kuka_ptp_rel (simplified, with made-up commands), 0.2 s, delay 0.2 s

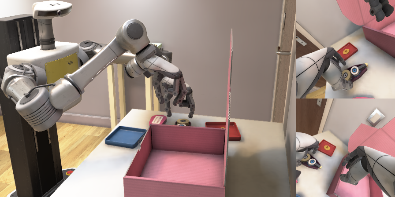R joints 77 55 -38 101 68 -94 42, 712 -220 167, 0 -2 -100, 97 22 0, 26, tips 15 30 134, 26 72 136, 7 72 135, -11 43 72. L joints 86 23 -62 94 50 -102 96, 693 -71 58, 3 -8 -100, -97 -26 -1, 39, tips 12 -13 134, 16 -89 135, 7 -47 80, -11 -43 71. Torso joints 461. Base. Camera 1103 -1160 551, -41 84 -35, 90 43 -3

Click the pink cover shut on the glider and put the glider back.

R: PTP_REL {A1 -0.53, A2 0.07, A3 -0.06, A4 0.39, A5 -0.26, A6 0.31, A7 0.15}
R: GRIP(26.6)
L: PTP_REL {A1 -4.24, A2 2.40, A3 1.98, A4 6.76, A5 -2.32, A6 2.09, A7 4.01}
L: GRIP(47.6)
SET_torso({t1 5.3})
